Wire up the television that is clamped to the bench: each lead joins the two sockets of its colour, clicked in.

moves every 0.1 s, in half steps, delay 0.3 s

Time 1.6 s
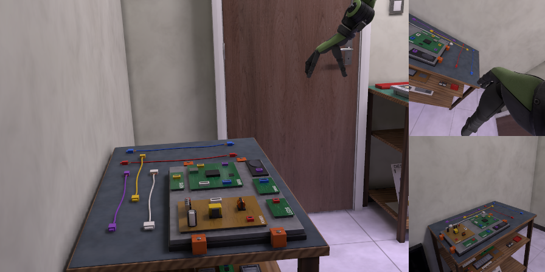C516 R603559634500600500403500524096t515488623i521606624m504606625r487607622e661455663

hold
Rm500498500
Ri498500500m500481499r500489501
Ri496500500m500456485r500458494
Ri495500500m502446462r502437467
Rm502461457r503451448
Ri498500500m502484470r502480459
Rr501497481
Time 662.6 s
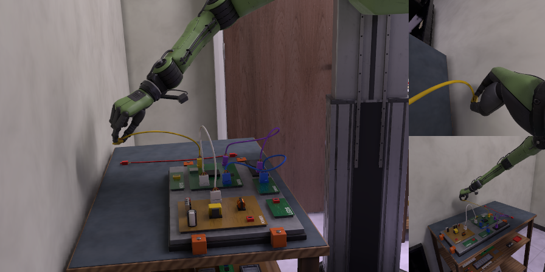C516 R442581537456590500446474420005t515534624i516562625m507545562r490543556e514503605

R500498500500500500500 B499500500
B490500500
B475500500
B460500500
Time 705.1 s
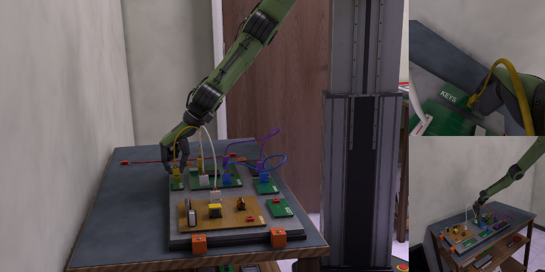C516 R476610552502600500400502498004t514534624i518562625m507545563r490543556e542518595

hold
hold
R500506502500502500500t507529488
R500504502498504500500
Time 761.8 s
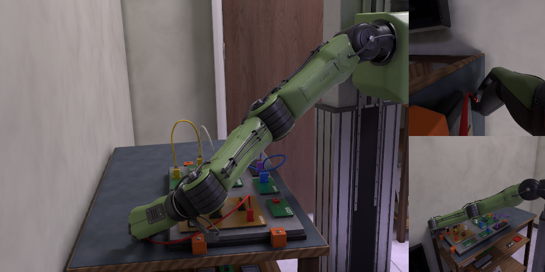C516 R462622478475564573406502466002t515534624i516558625m507543570r490540561e538566509

Rm500501498r500501499
hold
hold
R500496500
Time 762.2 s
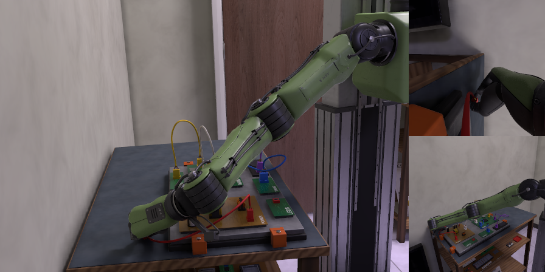C516 R462621478475563574406502466002t515534624i516558625m507544566r490541559e537566509

R500494500t501506499i501493498r500500499
R502492500502500500500
R502492500
R500492500m500500499
R500494500
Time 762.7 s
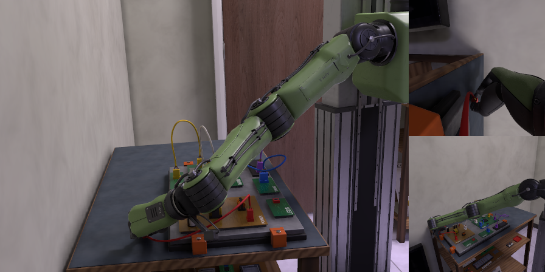C516 R462620478475563574406502466002t515534624i516558625m507545565r490542558e537566509

R500494500502500500500
R500494500
hold
hold
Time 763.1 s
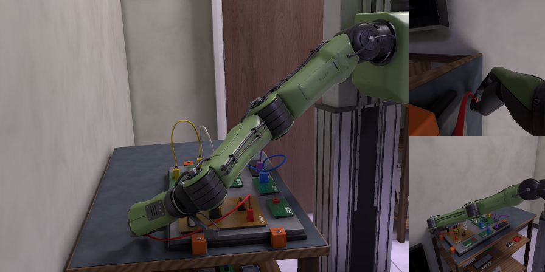C516 R462619478475562574406503466002t515534624i516558625m507545564r490542557e537565509

hold
R502506500
R502512502498500500500
R500514502496500500500
R500510500
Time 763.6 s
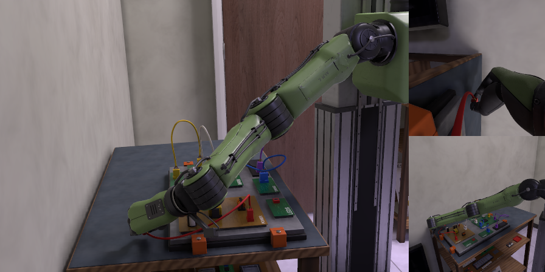C516 R462618478475562575406503466002t515534624i516558625m507545564r490542557e537565509

hold
R502502500
hold
hold
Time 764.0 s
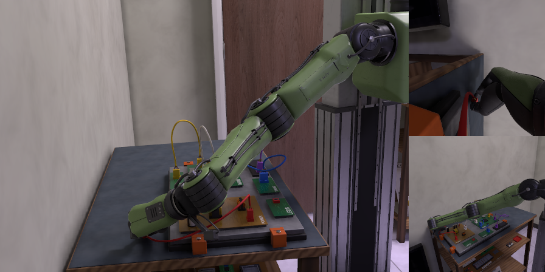C516 R462621478475563573406502466002t515534624i516558625m507545564r490542557e537566509

R500500500
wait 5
R500500500498500504500t500503499i500497499
R502502500497500506500t501500500i500499500
R502502502497500506500t500498500i500501500
Rt500498500i500502500
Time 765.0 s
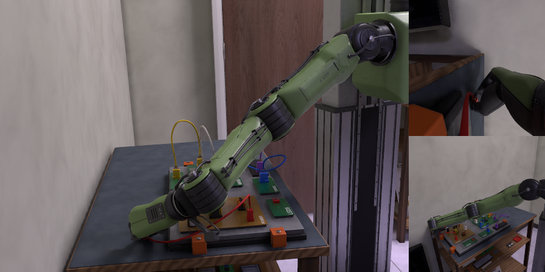C516 R462621478474563573406501466002t515534624i516558625m507545564r490542557e537566509

R500500500500500500500
hold
hold
hold
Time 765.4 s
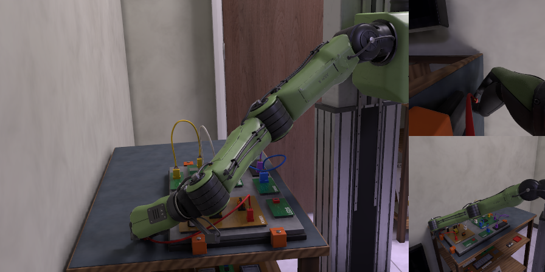C516 R462622478473563572406499466006t515532624i516560625m507545564r490542557e537567510

Ri500501500m500501503r500499504
Rt500504500i500496500m499499510r500498509
Rt499505500
R500498500i500495500m500499506
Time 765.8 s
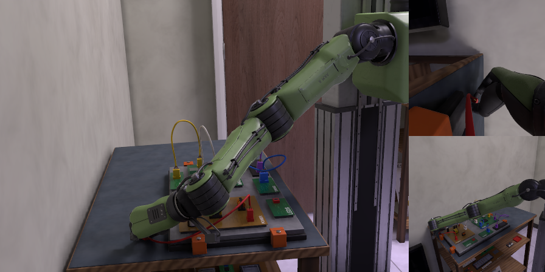C516 R462622478473563572406499466006t515532624i516561625m507545565r490542558e537567510

Rt500504499i500496499m500500501r500500501
Rt502509497i502491496m500500498r500500498
Rt502514495i502486494m500500497r500500497
Rm500500497r500500497
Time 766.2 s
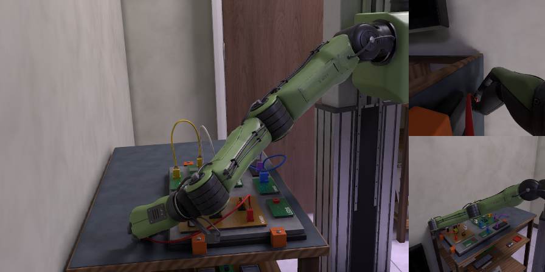C516 R462621478473563572406499466002t515534625i516559626m506543574r490540566e537567510

Rt501513495i502486495m500500497r500500497
Rt501513496m500500497r500500497
Rm500500497r500500497
hold
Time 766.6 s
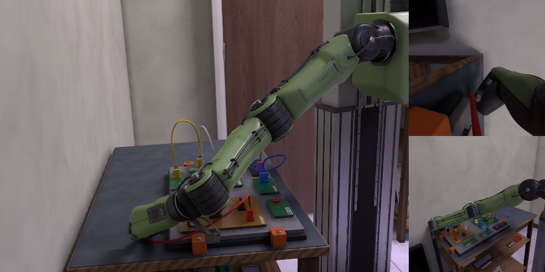C516 R462621478473563572406499466000t515536624i516558625m506544571r490540563e537567510

Rm500500497r500501497
R502494500
R502486500m500500497r500501498e500486502
R500474502e500474500
R500464502m500500497r500501499e500464500
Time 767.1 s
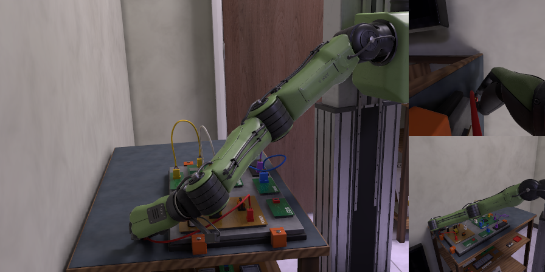C516 R462621478473563573406499466000t515536624i516558625m506544567r490541558e537566510

R502458502e500460500
R502448500e498454500
R502440500m500501499r500501499e498450500
R502442502e498450500
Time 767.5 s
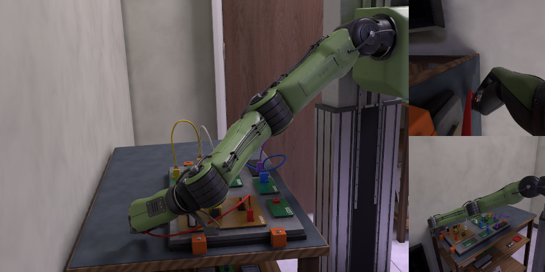C516 R462616478473563573406499466000t515536624i516558625m506544564r490542557e537560510

R502450502e500454500
R500452502e500454500
R500452502e500454500
R502452502e500454500
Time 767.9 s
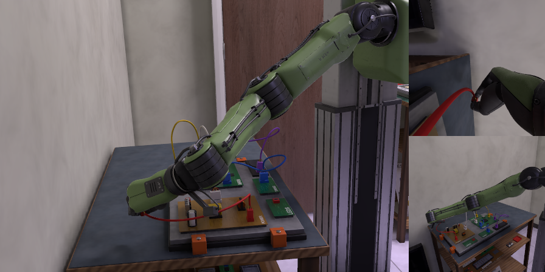C516 R462604478473563573406499466001t515536624i516558625m506545562r490543556e537549510

R502452502e500454500
R502450502e500454500
R502450502e500452500
R502450500e500454500
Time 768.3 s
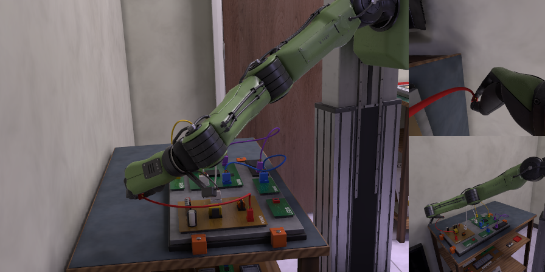C516 R462596478473563573406499466001t515536624i516558625m506545562r490543556e537542510

R502452502e500454500
R502450502e500454500
R502454502e500454500
R502450502e500454500
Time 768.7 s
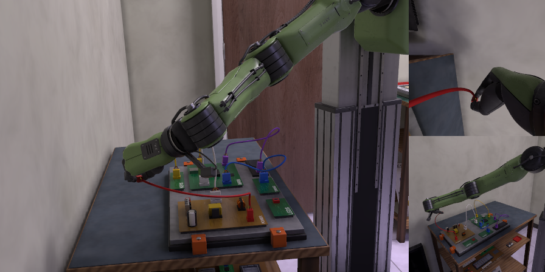C516 R462584478473563573406499466001t515536624i516558625m506545562r490543556e537529510

R502452502e500454500
R500450502e500452500
R502452502e500454500
R502454500e500454500
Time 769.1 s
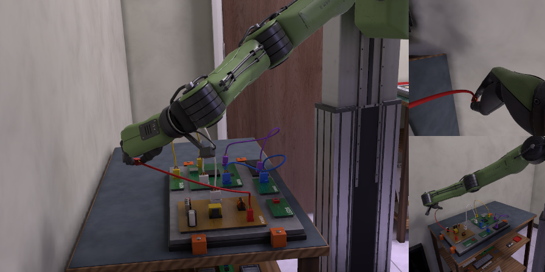C516 R462576478473563573406499466001t515536624i516558625m506545562r490543556e537522510

R502460500e502456500
R502470502e502464500
R502480502e500478500
hold
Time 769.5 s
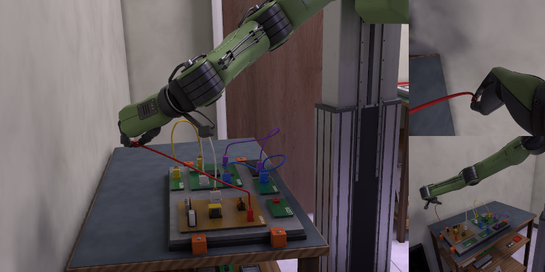C516 R462565478473563573406499466001t515536624i516558625m506545562r490543556e537509510

hold
hold
hold
R500496500
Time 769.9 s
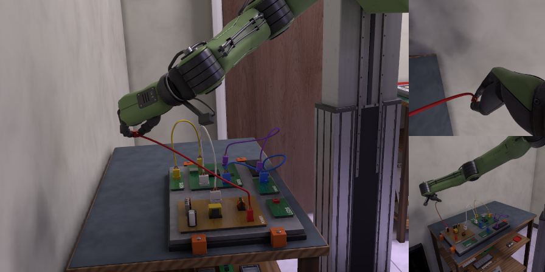C516 R462562478473563573406499466001t515536624i516558625m506545562r490543556e537507510

hold
hold
hold
hold
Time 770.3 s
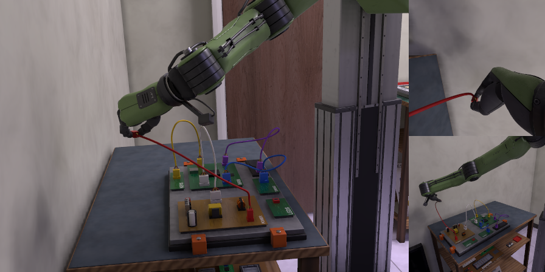C516 R462562478473563573406499466001t515536624i516558625m506545562r490543556e537507510

hold
R504502502502498504500
R510508503503494510500
R519518506502488518500
R527522511501482522500
R534524518499478522500
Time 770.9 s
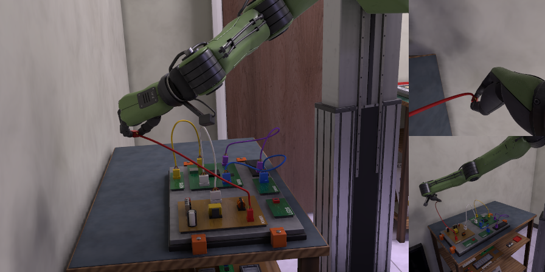C516 R462562478470562573407496464001t515536624i516558625m506545562r490543556e536508512

R536524520496474520500
R538524520492470515500
R540524521491468511500
R544526523489466505500
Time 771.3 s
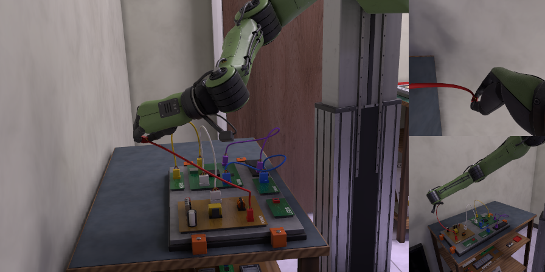C516 R467566481452556567414484453001t515536624i516558625m506545562r490543556e533511523

R545526525488464499500
R549530526487464490500
R555532529488464484500
R565540532491470477500
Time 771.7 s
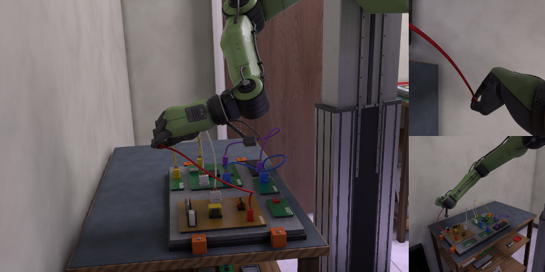C516 R476572485433558547431474433001t515536624i516558625m506545562r490543556e524503538

R573544533493476471500
R577548533498482468500
R577548531502486468500
R579546529505488470500
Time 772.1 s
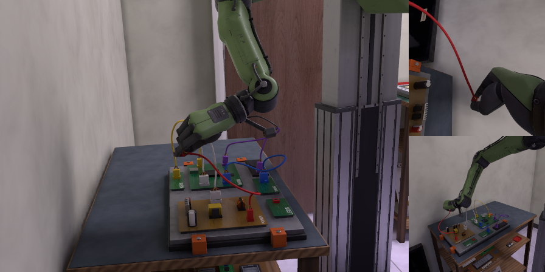C516 R489580491435571527444478421001t515536624i516558625m506545562r490543556e519491541

R579544529509488471500
R582544526513480471500
R582544522514474469500
R577544515512470465500
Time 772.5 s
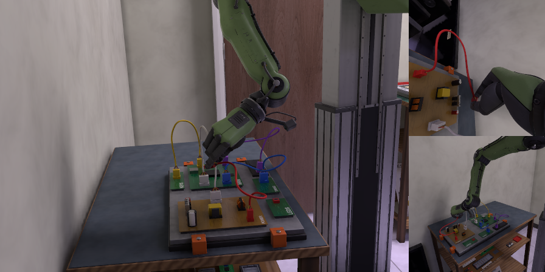C516 R506589496449583523448492415001t515536624i516558625m506545562r490543556e519491544

R565544512508470463500
R552538506506472462500
R540532503504474462500
R532526500502478464500
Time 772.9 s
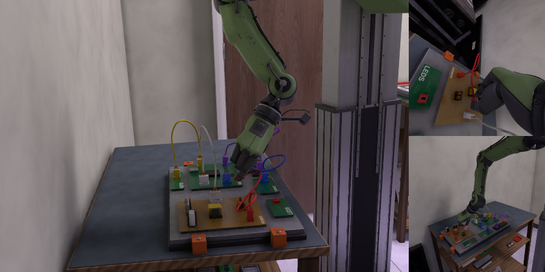C516 R520597499462590523464508407001t515536624i516558625m506545562r490543556e519493548

R528524499500482464500t502513496
R526518501498486464500
R522514503498488464500
R520510502498490464500
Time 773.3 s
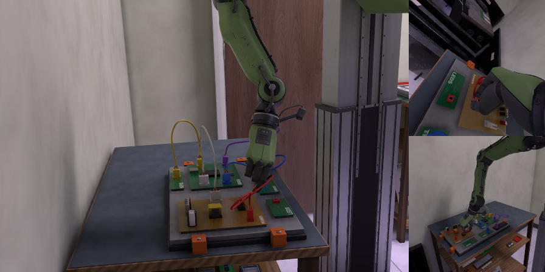C516 R530605500486597520486518403001t515536624i516558625m506545562r490543556e518491548

R518508502496492463500
R516504504494494465500
R513502506492494465500
R513498508492496463500
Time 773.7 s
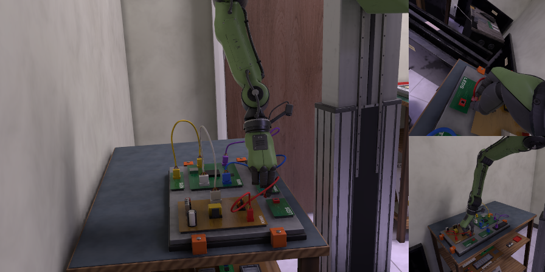C516 R535607500507598518497518402000t516536624i516558625m506545562r490543556e518492549

R511496511490498465500
R509496509493500471500
R507496507494500481500
R504496504497500492500
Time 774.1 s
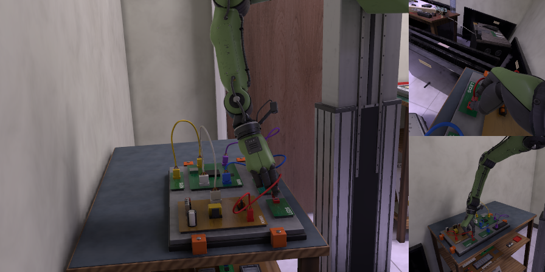C516 R538607501531594513504512401000t516536624i516558625m506545562r490543556e519495553

R502498502498500498500
hold
hold
hold
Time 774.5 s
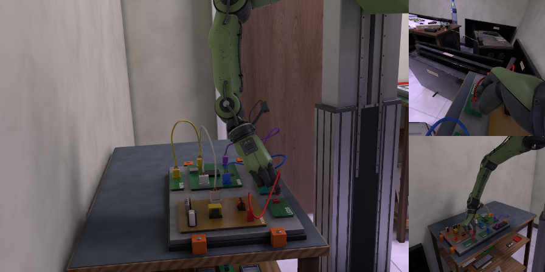C516 R539606502542590510506508400000t516536624i516558625m506545562r490543556e521499557

hold
R498504498494500497500
R498510498490498497500
R498512500488500497500
R500510500490500499500
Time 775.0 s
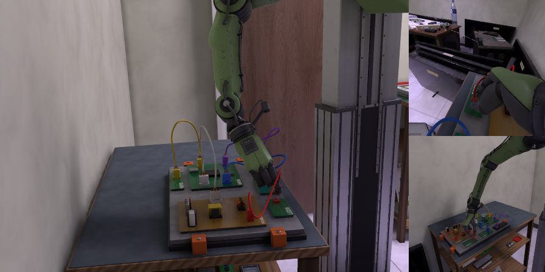C516 R540606502542590508506507400000t516536624i516558625m506545562r490543556e521500557

R500506500
hold
hold
hold
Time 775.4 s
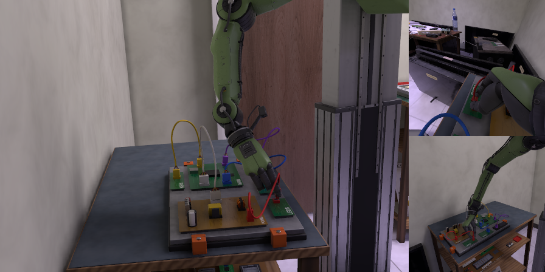C516 R539608502543590503506500400000t516536624i516558625m506545562r490543556e523504560

hold
R502502500t501514495i503484494
R502502500498500500500t501515494i503483493
R502504502t501516494i503482493
R500504502498500500500
R500504502498500500500
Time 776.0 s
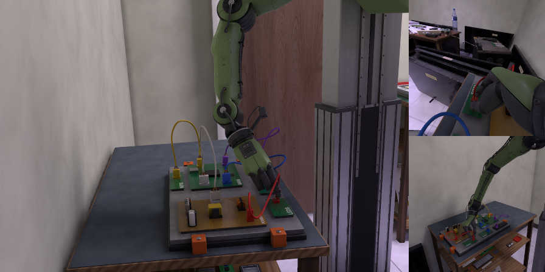C516 R539609502543590503506500400000t516536624i516558625m506545562r490543556e523504560

R500504500498500500500
R502504500498500500500
R500506502498500500500
R498506502
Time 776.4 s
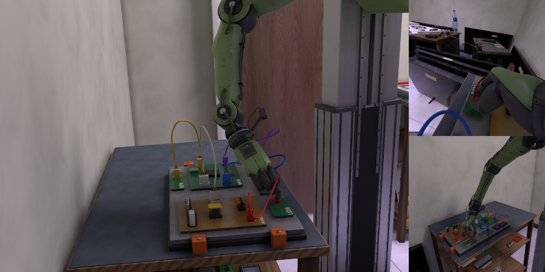C516 R539609502543590501506498400000t516537624i516558625m506545562r490543556e524506561

R496506502500500502500
hold
R496504502502500502500
R496504502502500502500
